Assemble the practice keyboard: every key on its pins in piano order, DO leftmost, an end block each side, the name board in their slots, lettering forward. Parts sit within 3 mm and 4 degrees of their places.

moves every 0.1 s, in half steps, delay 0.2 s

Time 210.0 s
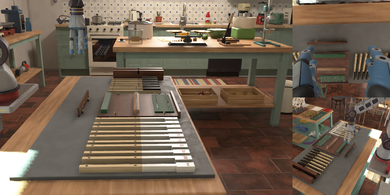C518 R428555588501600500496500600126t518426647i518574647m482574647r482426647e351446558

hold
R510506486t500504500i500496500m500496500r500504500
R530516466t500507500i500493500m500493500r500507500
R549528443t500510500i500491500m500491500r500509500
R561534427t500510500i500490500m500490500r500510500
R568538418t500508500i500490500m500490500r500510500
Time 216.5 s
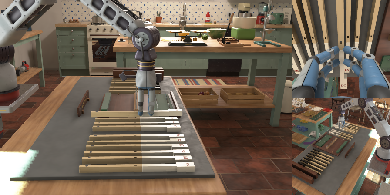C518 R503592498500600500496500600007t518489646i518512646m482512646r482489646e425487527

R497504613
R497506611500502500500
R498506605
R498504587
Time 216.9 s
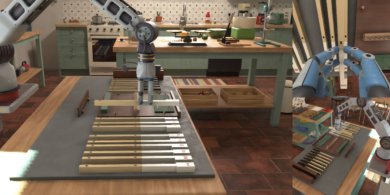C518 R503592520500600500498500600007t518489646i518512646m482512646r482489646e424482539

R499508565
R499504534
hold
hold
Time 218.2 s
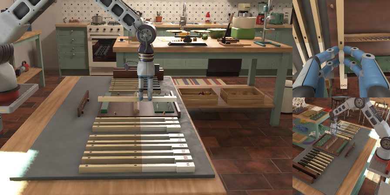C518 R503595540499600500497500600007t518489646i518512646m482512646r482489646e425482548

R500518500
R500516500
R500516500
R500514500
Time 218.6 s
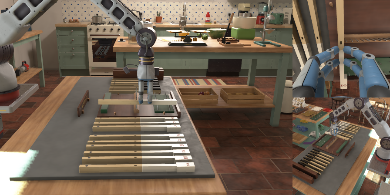C518 R503599540499600500497500600007t518489646i518512646m482512646r482489646e426483548

R500512500
R500512500
R500510500
R500506500
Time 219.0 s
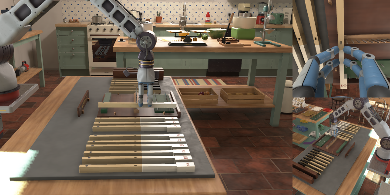C518 R503602540499600500497500600007t518489646i518512646m482512646r482489646e427484548

hold
hold
Rt500508497i500489495m500488495r500512495
Rt500499500i500499500m500499500r500501500
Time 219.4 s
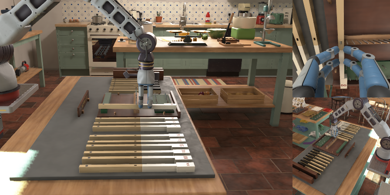C518 R503603540499600500497500600007t518489646i518512646m482512646r482489646e428485548

Ri500501500m500501500r500499500
hold
Rt500500499m500500499r500500499
Rt500499500i500501500m500501500r500499500
Rt500498500i500502500m500502500r500498500
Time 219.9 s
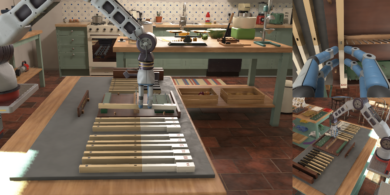C518 R503603540499600500497500600011t518487646i518514646m482514646r482487647e428485548

hold
Rm500501500
Rt500499500r500498500
Rt500499500
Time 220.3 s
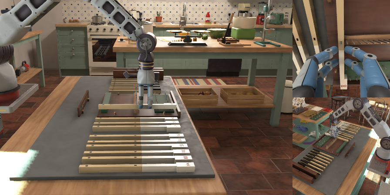C518 R503603540499600500497500600015t518485646i518516646m482516646r482485647e428485548

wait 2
R499472494
R500450482
R499460448500502498500
R499496417t500499500
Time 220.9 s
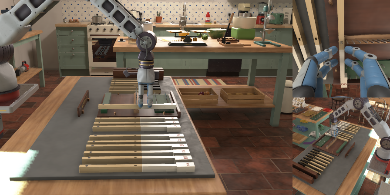C518 R503600539499600500496500600016t518484646i518516646m482516646r482484647e427484548

R499514415
R497516436
R499512466
hold
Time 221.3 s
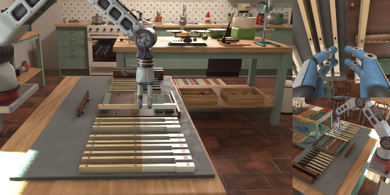C518 R502598524500600500497500600017t518483646i518516646m482516646r482484647e426483541

R500500500
hold
R500504500
R500520500
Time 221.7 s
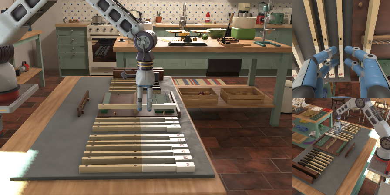C518 R502599522500600500497500600017t518483646i518516646m482516646r482484647e426485539

R500536500500498500500
R500540500
R500536500500498498500
R500530500
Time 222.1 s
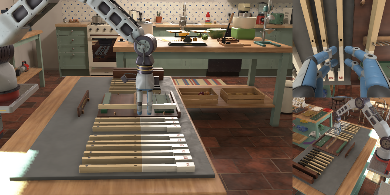C518 R502604521500600500497500600017t518483646i518516646m482516646r482484647e427486538

R500526500
R500518500
hold
hold
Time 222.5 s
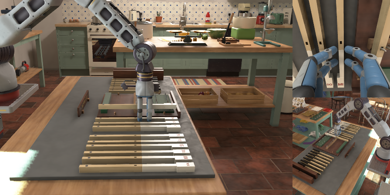C518 R502610521500600500496500600017t518483646i518516646m482516646r482484647e430489538

Rt500501500i500499500m500499500r500502500
Rt500504500i500496500m500496500r500505500
Rr500505500
Rt500504500i500496500m500496500r500505500
Rt500504500i500501500m500501500r500501500
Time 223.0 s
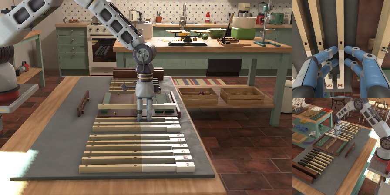C518 R502610521500600500496500600013t518486646i518514646m482514646r482486647e430490538

Rt500503499i500495498m500495498r500507497
Rt500508496i500485494m500485494r500515493
Rt500513493i500477489m500477489r500522489
R500498500t500514493i500477489m500477489r500522489
R500486500
R500474500i500479490r500522489
R500470500
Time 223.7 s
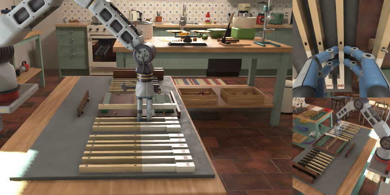C518 R502610521501600500496500600007t518488646i518512646m482512646r482489646e430490538

R500474500
R500482500
hold
R500500500500500502500
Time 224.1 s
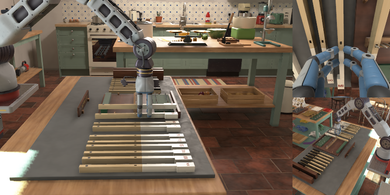C518 R502605521501600500496500600007t518488646i518512646m482512646r482489646e428487538

hold
hold
R500472502
R501448506
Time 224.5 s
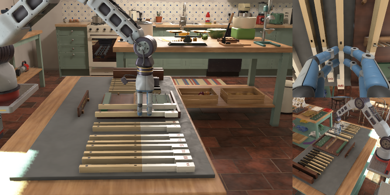C518 R502604521500600500496500600007t518488646i518512646m482512646r482489646e428487538

R500436528
R499448555
R499470579
R499492593
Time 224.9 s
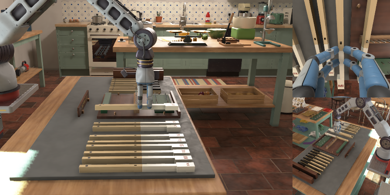C518 R502596524500600500496500600007t518488646i518512646m482512646r482489646e425483540

R497506599500502502500
R497506595
R498508577
R499506555
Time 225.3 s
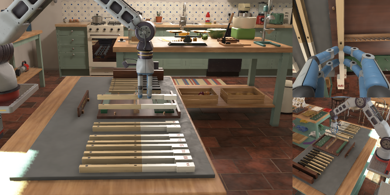C518 R502592542500600499497501600007t518488646i518512646m482512646r482489646e423480549

R500504528
hold
hold
hold
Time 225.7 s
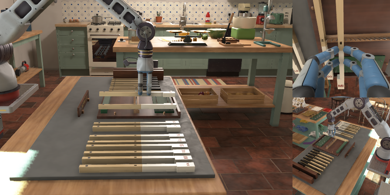C518 R502594554499600499497500600007t518488646i518512646m482512646r482489646e424480555

R502504500
R502506500500498500500
R502508500
R500508500
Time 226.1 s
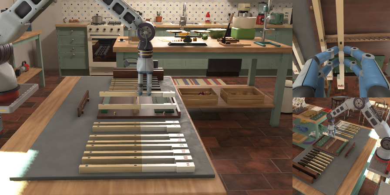C518 R502594554499600500497500600007t518488646i518512646m482512646r482489646e424480555

R500512500
R500514500
R500518500
R500518500
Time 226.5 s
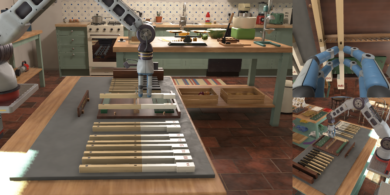C518 R503596554500600500496500600007t518488646i518512646m482512646r482489646e425481555

R500516500
R500514500
R500514500
R498514500
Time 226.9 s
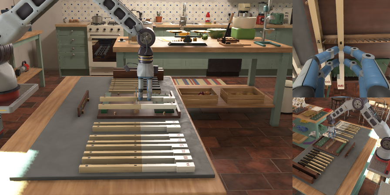C518 R503600554500600500496500600007t518488646i518512646m482512646r482489646e426483555

R498514500
R500512500
hold
hold
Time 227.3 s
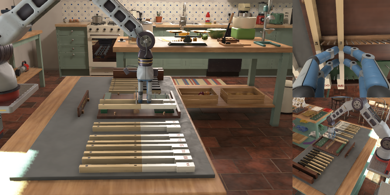C518 R502603554500600500496500600007t518488646i518512646m482512646r482489646e427484555

hold
Rt500510496i500484493m500483493r500517493
Rt500504499i500494498m500494498r500506498
Rt500499500i500501500m500501500r500499500
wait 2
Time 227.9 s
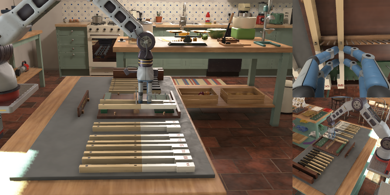C518 R503603554499600500496500600008t518488646i518512646m482512646r482488646e428484555

Rt500499500i500501500m500500499r500500499
Rm500501500r500499500
Rt500499500m500501500r500499500
hold
hold
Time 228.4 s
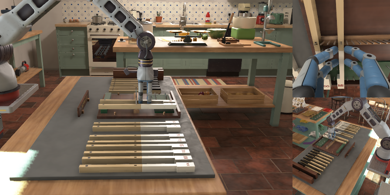C518 R503603554499600500496500600013t518486646i518515646m482514646r482486646e428484555

R500482500r500498500
R500464500t500499500i500501500m500501500
R500448500
R500446500t500498500
R500450500i500501500
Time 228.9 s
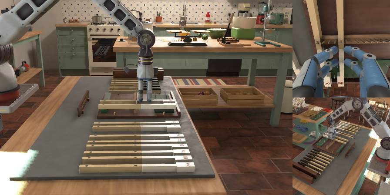C518 R503600554500600500496500600013t518485646i518515646m482515646r482485646e426483555

R500464500m500501500
R500480500
hold
hold
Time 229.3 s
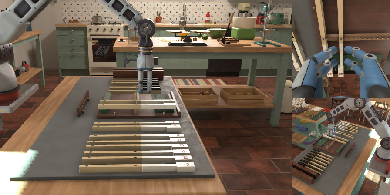C518 R502590554500600500496500600016t518483646i518516646m482516646r482484646e422478555

hold
B500499500
B500490500
B500475500
B500460500
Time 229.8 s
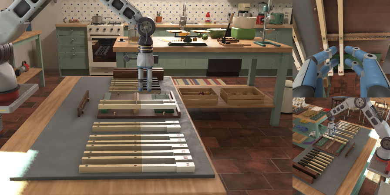C518 R502589554500600500496500600017t518483646i518516646m482517646r482484646e422478555

B500454500
B500460500
R500500502 B500474500
hold
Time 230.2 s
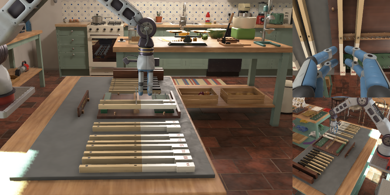C518 R503589538500600500496500600017t518483646i518516646m482517646r482484646e423478542

hold
hold
hold
hold
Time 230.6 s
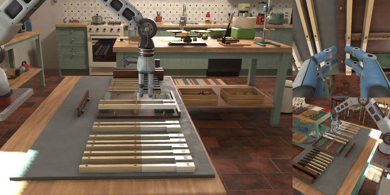C518 R503589534499600500496500600017t518483646i518516646m482517646r482484646e423478535

hold
R500496474
R502492443
R502492413
R502498399
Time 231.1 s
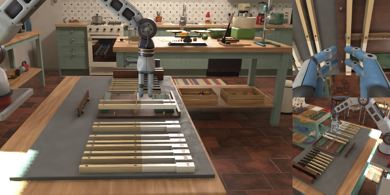C518 R503589533499600500496500600017t518483646i518516646m482517646r482484646e423478535

R503502389
R505502388
R503502389
R503502389500500498500
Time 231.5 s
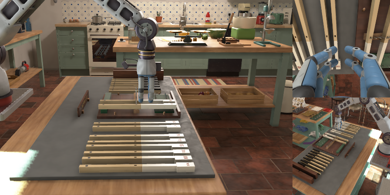C518 R503588509499600500496500600017t518483646i518516646m482517646r482484646e423480522

R503502389
R505500388
R505502388
R503502387500502500500
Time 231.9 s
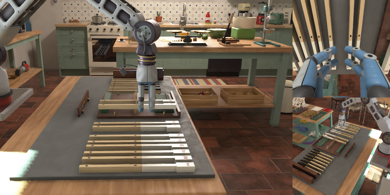C518 R504588489500600500496500600017t518483646i518516646m482517646r482484646e424483513

R503502387
R503502389
R503504391
R503508391
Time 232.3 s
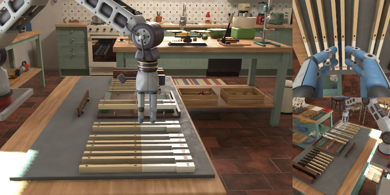C518 R504589466500600500497500600017t518483646i518516646m482517646r482484646e425489501

R504526397
R504544409
R503548431
R502540453
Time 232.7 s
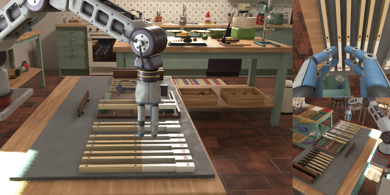C518 R504591443500600500497500600017t518483646i518516646m482517646r482484646e427501489

R501524476
hold
hold
hold
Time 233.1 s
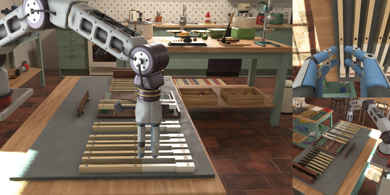C518 R504599432500600500497500600017t518483646i518516646m482517646r482484646e429511482

hold
hold
R502520502
R503538504500498498500
R503546506
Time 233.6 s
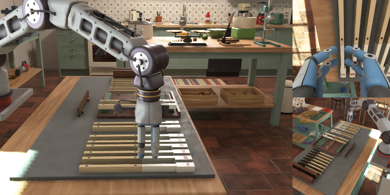C518 R504599432500600500497500600017t518483646i518516646m482517646r482484646e429511482

R503536504
R502532502
R500526500
R500516500
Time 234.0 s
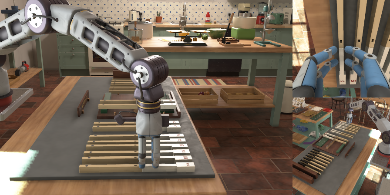C518 R505608433501600500496500600017t518483646i518516646m482517646r482484646e430514482

hold
hold
Rt500501500i500499500m500499500r500501500
Rt500504500i500496500m500496500r500505500
hold
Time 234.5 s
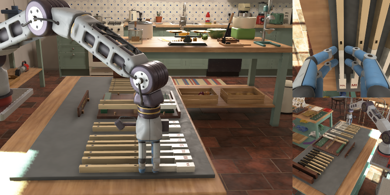C518 R505611433501600500496500600017t518483646i518516646m482517646r482484646e430516482

Rt500504500i500496500m500496500r500505500
Rt500504500i500500501m500496500r500501500
Rt500501500i500498499m500499499r500502499
Rt500505497i500489495m500490496r500511495
Rt500511494i500480490m500482491r500519491
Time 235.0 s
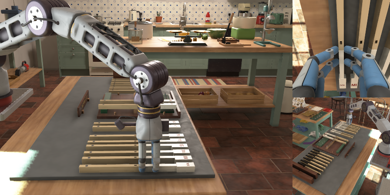C518 R505610433501600500496500600010t518488647i518514647m482513647r482487647e430516482

R500498500t500515493i500477489m500478489r500523489
R500488500
R500476500i500479490m500479490
R500468500
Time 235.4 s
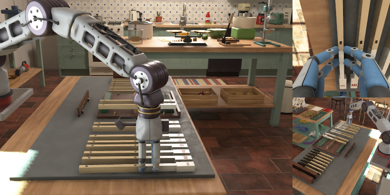C518 R505610433501600500496500600007t518488646i518511646m482512646r482489646e430516482

R500472500
R500482500
hold
hold
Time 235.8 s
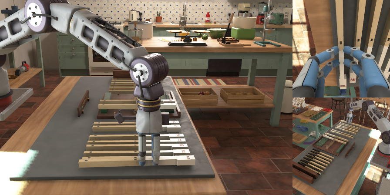C518 R505605433501600500496500600007t518489646i518512646m482512646r482489646e430513482

hold
R500470502
R499442510
R499434536
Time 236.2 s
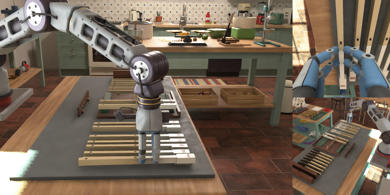C518 R505604433501600500496500600007t518489646i518512646m482512646r482489646e429513482

R497452569500500502500
R497472595
R494490606
R495500612
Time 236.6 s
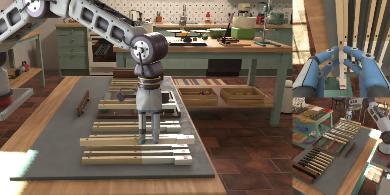C518 R505592443501600500496500600007t518489646i518512646m482512646r482489646e427503487

R495500612
R495500614
R495500614
R495500614
